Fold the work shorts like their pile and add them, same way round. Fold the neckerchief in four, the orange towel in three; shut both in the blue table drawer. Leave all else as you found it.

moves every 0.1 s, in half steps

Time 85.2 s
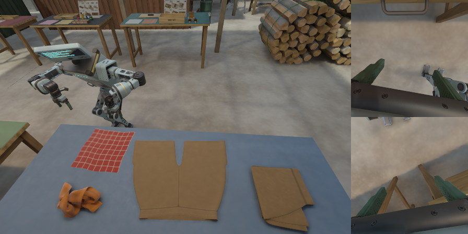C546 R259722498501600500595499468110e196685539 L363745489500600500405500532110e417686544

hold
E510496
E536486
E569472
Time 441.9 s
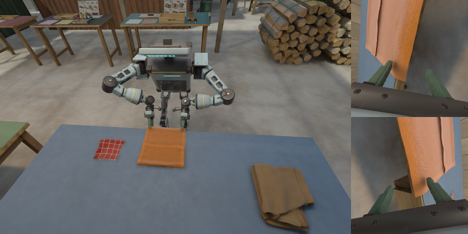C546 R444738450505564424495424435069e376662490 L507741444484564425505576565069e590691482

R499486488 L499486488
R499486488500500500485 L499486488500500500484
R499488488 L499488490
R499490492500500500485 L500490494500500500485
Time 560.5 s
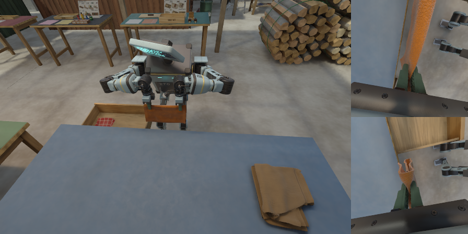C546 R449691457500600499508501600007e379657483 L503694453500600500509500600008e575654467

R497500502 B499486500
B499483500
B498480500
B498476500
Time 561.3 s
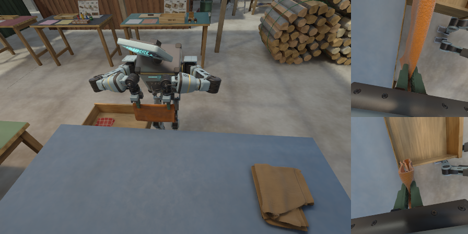C546 R427691461500600499508501600007e359657486 L481694457500600500509500600008e556654470

B497465500
B497464500
B497463500
B497462500
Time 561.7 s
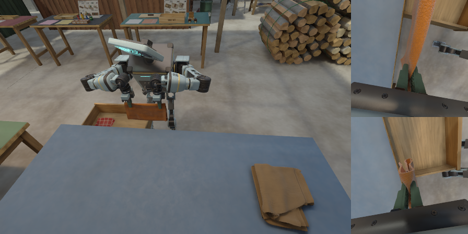C546 R411691464500600499508501600007e343657489 L465694460500600500509500600008e540654472

B497461500
B497461500
B497462500
B497463499
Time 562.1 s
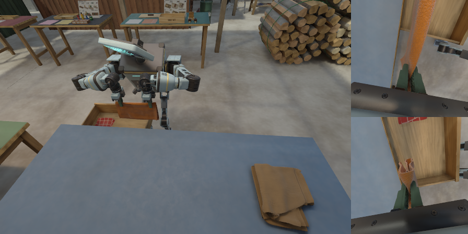C546 R394691467500600499508501600007e327657491 L448694462500600500509500600008e523654475

B497463499
B497464500
B497466500
B498469500
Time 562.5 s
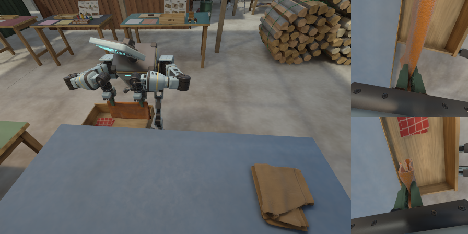C546 R379691469501600499508501600007e311657494 L433693465500600500510500600008e508654478

B498471500
B498473500
B498476500
B498479500
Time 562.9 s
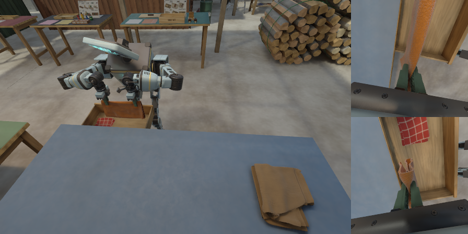C546 R368691471501600499508501600007e299657496 L423693467500600500510500600008e496654480

B499483500
B499486500
B499489500
B499492500
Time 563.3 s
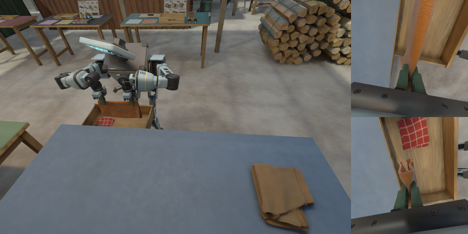C546 R362691472500600499508501600007e293657497 L416694468500600500510500600008e489654481

hold
hold
hold
L502500499
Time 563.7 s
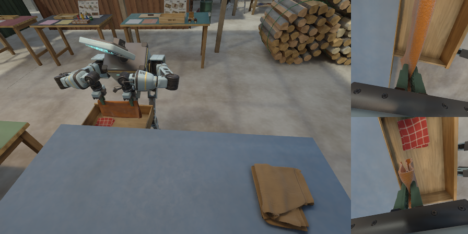C546 R362691472500600499508501600007e292657497 L416694468500600500510500600008e489654481

hold
hold
hold
hold
R500500500 L500500500
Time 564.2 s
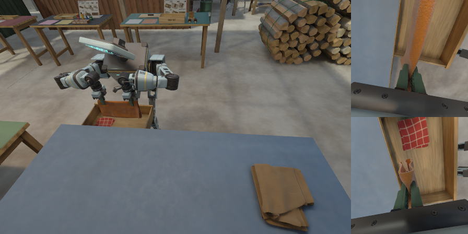C546 R361691472500600499508501600007e292657497 L416694468500600500510500600008e489654481

E511505
E535518
E565534
E585544
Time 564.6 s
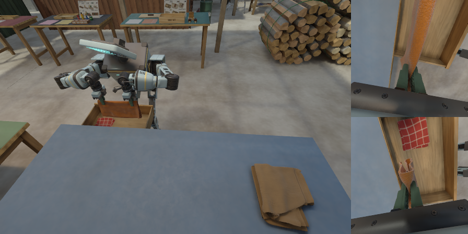C546 R361691472500600499508501600007e292657497 L416694468500600500510500600008e489654481

E584544
E560531
hold
hold
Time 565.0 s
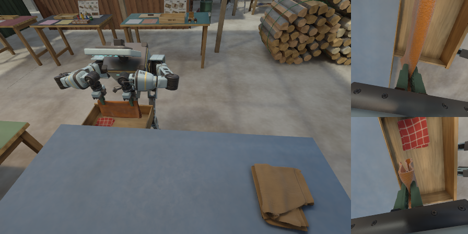C546 R362691472500600499508501600007e292657497 L416694468500600500510500600008e489654481

hold
hold
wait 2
R500510498 L500510498
R497520494e494500503 L499520494
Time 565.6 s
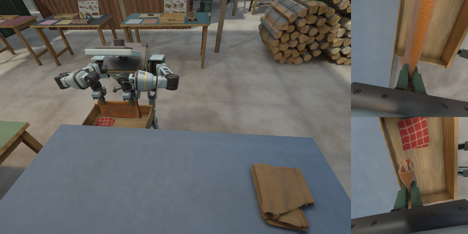C546 R362691472500600499508501600007e292658497 L415694468500600500510500600008e489654481

R497534488e492494505 L499532488
R497540486e492502503 L497542486
R497546488 L497546488
R495546488 L497546488
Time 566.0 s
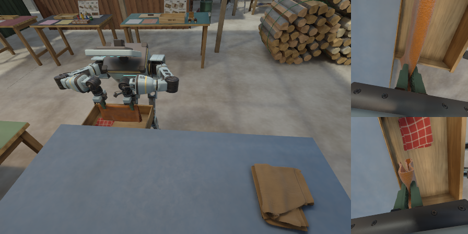C546 R361700469500600499509500600007e291659498 L415703465500600500509500600008e488659480

R497546488 L497546488500498500500
R497548490 L497546490
R499548492 L499546492
R499546494 L499548492e502518500
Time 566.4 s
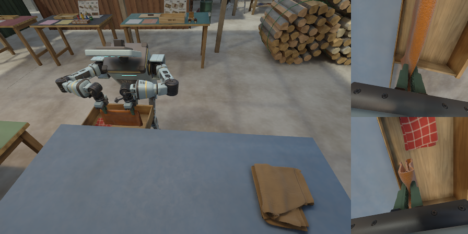C546 R360710467500600499509501600007e290665497 L414713463501600500508500600008e488665479

R499548494 L499548492
R497548494 L499546494
R498548496502500500500 L499548494
R500548496 L499546494
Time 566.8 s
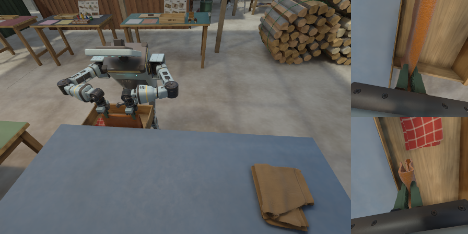C546 R360721466500600500509500600007e290670498 L414724461501600500508500600008e488669479

R500548496 L500546496502500498500
R500546498 L500548498500500498500
R501544506498500500500 L501546506498500498500
R501542516494498501500 L501542514494500499500
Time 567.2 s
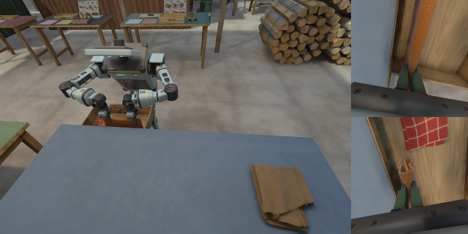C546 R360730465500600500509500600007e290676498 L414733461502600500508500600008e487675479

R502538524492500501500 L502536524492500499500e502508502
R503532532490500501500 L503532532490500497500e504508502
R503528538490500501500 L503526534490500499500e504512504
R503524538490500501500 L503526538490500499500
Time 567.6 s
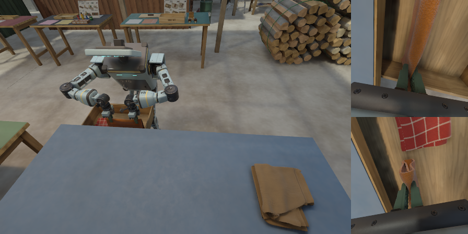C546 R361739472499600492508508599007e288680500 L415741468504600492508508599008e488678480

R503526536492500501500 L503526536490500499500
R501530538494500501500 L503530536492500499500
R501530536492500501500 L503530534492500499500
R503530534492500501500 L503532534492500499500
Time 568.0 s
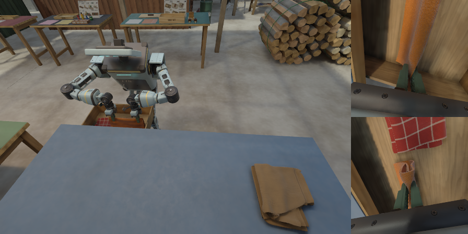C546 R361745480499599486508514599007e287684501 L416748476505599485508514599008e488682481

R503532532494500501500 L503532532494500501500
R503534532494500501500 L503534532494500501500
R503536532494500501500 L503536530494500501500
R503536530494500501500 L501536528496500500500
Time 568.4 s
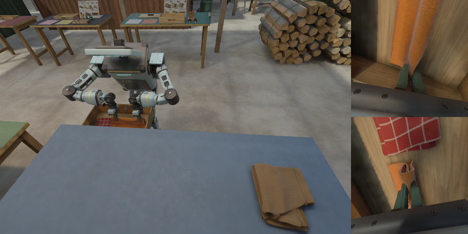C546 R362752486498598482508518598007e287689502 L416754482505598481508518598008e487687481

R502530522 L502530522496500500500e494516501
R501522514 L501522514
R501510508498498500500 L501510506498500500500
hold
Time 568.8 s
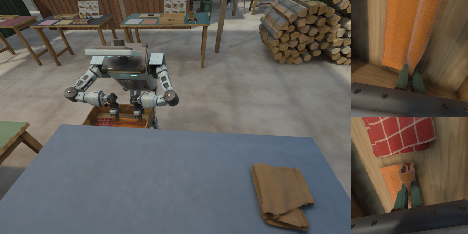C546 R362758490498598480508520598007e288693503 L416760486505598479508520598008e486690482

hold
L500500500
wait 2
R498502504 L500502504
R499506508500502498500 L501504508
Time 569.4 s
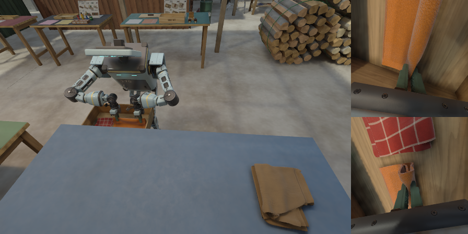C546 R362758491498598479508521598007e288693503 L416760486505598479508521598008e486690482

R501506508 L501506510
R501506508 L501506510
R501506508 L501508508
R501506510 L501508508
